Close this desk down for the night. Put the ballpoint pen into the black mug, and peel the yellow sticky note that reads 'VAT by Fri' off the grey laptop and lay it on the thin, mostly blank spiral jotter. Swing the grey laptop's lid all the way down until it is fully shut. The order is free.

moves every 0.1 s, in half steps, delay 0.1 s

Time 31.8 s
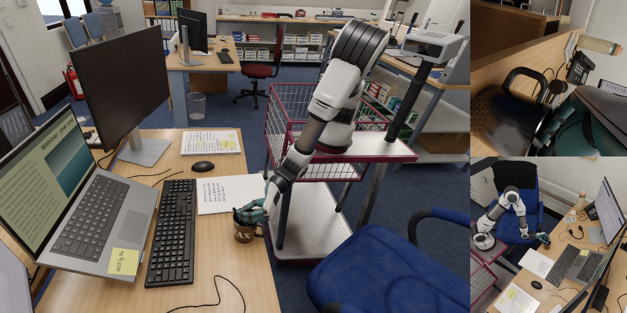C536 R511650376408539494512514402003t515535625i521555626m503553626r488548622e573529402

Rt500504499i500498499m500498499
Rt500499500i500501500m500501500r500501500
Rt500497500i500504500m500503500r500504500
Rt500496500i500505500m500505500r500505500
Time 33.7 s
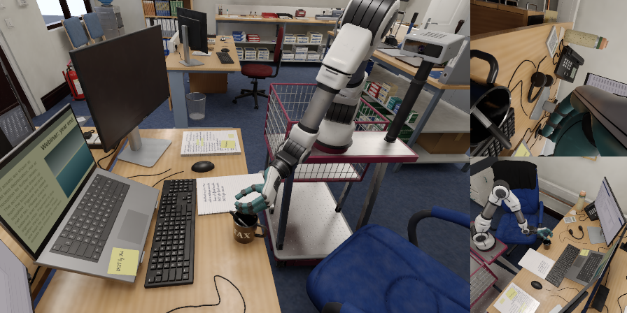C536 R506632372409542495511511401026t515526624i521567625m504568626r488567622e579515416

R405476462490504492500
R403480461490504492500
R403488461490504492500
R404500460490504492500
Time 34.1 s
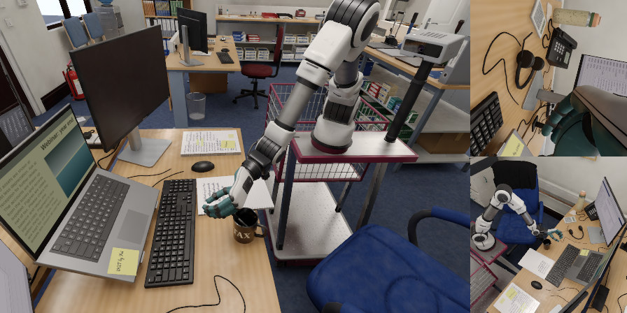C536 R485628363412547495508503400026t515526624i521567625m504568626r488567622e570518418

R404508460490504492500
R406518460490502492500
R410524460489502494500e427562492
R410528460489504494500
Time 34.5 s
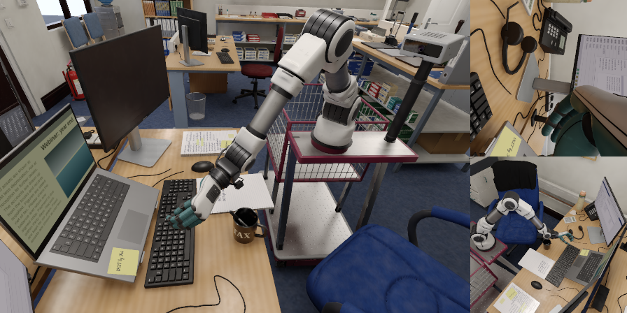C536 R461631353415552494504495400026t515526624i521567625m504567626r488567622e552531415

R412530460490504492500
R412530460490502492500
R418528462491502495500
R449516477494502498500
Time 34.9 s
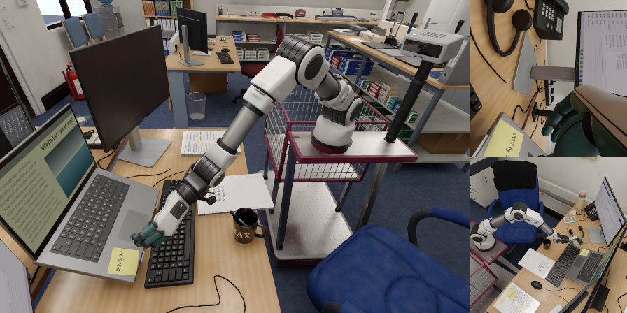C536 R443637345418556493501489401026t515526624i521567625m504567626r488567622e541543415

hold
hold
hold
hold
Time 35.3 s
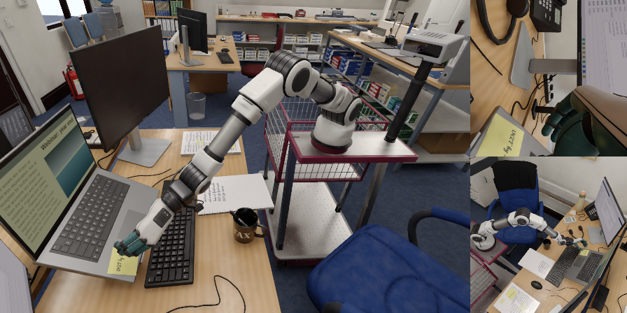C536 R436640342418557492500487401026t515526624i521567625m504567626r488567622e537549414

R501498503
R501498503
R502498501
hold
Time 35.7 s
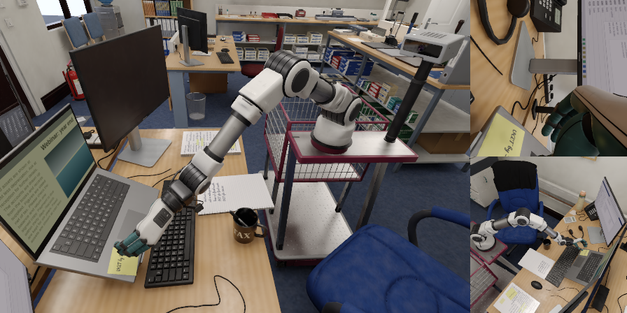C536 R436640342418557492500487401026t515526624i521567625m504567626r488567622e537549414

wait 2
Rt500499500i499502500m500499499
Rt500491501i499512502m500492494r500496497
Rt500478502i497525502m501481478r501481485
Rt500469500i495530499m501480463r502472464
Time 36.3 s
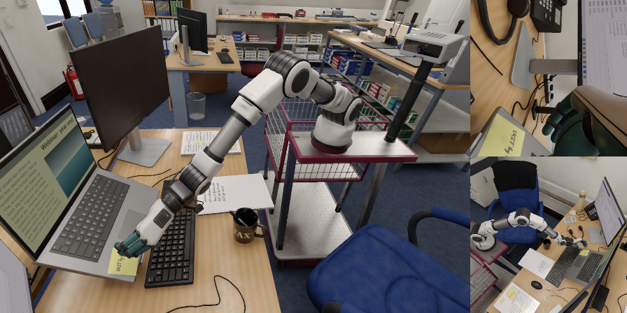C536 R436640341418557492500486401029t515524625i521571626m504564623r488566621e537550414

Rt500472497i497524496m500489462r502480455
Rm501496475r501494464
Ri498506498m501498492r501500485
Rm501499495r500500495
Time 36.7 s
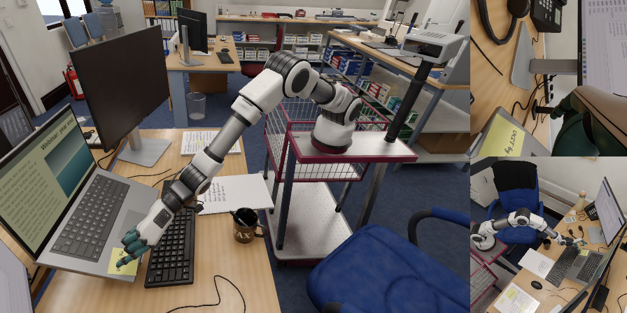C536 R436640341418557492500486401069t515490624i517604624m506545579r490539572e537550414

Rr500501497
Rt500504501i499495501
R497504501t501511501i500488502r500501499
R493512502t500514501i500486501
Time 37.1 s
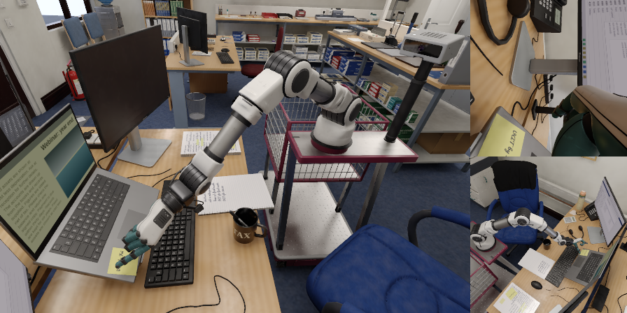C536 R436640341418557492500486401070t515489623i515604624m506544574r490540566e537550414

R491518503t500512497i500487494
R491516503498500499500t500510492i500491492
R491516501i500495492
R491512501
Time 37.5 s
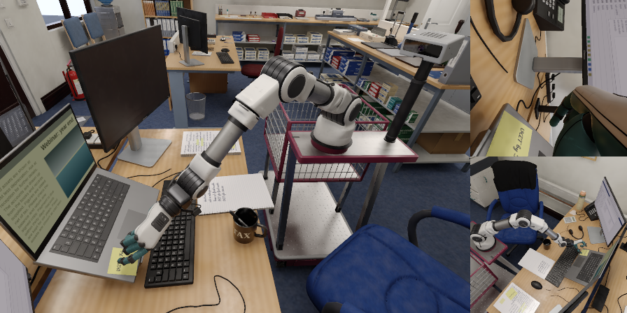C536 R434645342418557492500486401043t515507621i515585620m507544574r490540566e535553414

R493512502t501500499i500500499
R495510503t500500499
R495508503t499501498
R495508503
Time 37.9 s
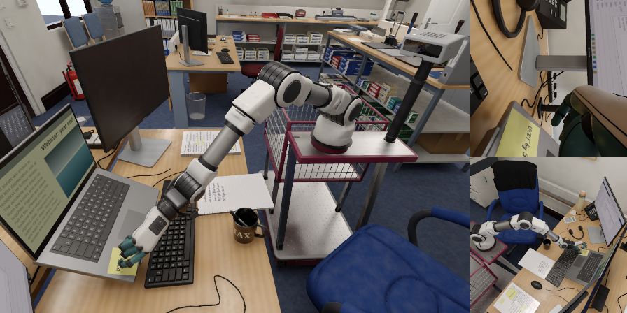C536 R432648341418557492500486401040t516509617i515584616m507544574r490540566e533557414

R495508503
R495506503
R497504503
R497502501
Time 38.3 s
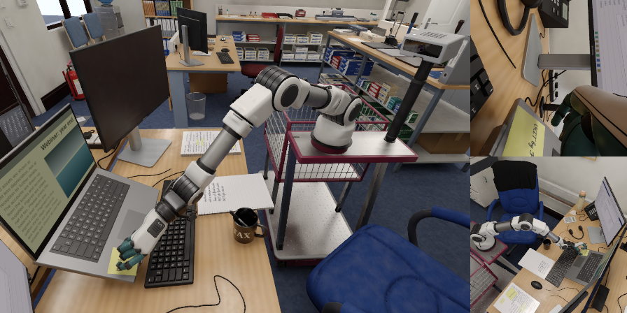C536 R431651342418557492500486401039t515510615i515584616m507544574r490540566e531560414

R499500502
R499500502
hold
hold
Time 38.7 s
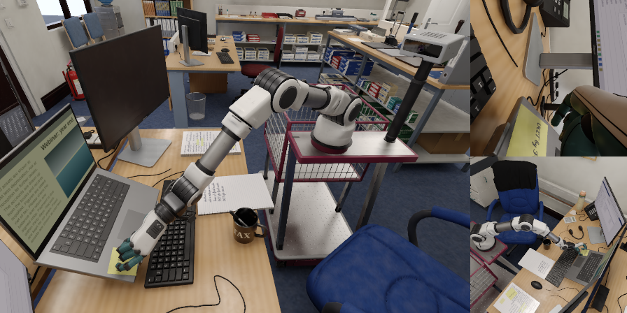C536 R430652342418557492500486401039t515510615i515584616m507544574r490540566e531561414

hold
hold
hold
R501494503
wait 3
R497502501
R494508500
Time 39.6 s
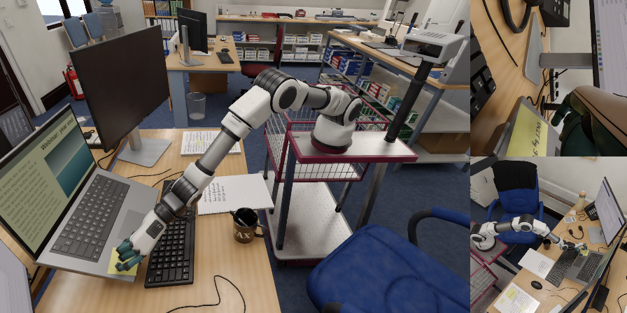C536 R430652342418557492500486401039t515510615i515584616m507544574r490540566e531561414

R494510500
R496506499
hold
hold
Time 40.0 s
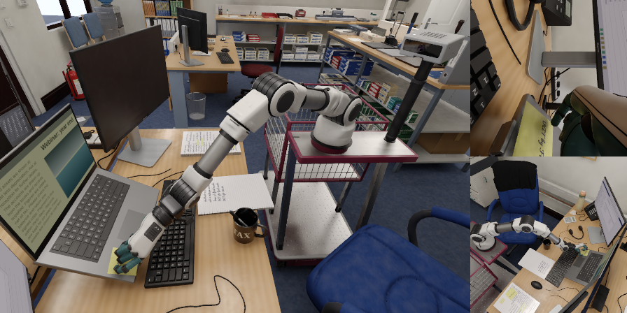C536 R428654341418557492500486401039t514510615i515584616m507544574r490540566e530564413

Rt501499501
hold
R502498501
R501500496499498502500t502499501
R500502494
R500502494
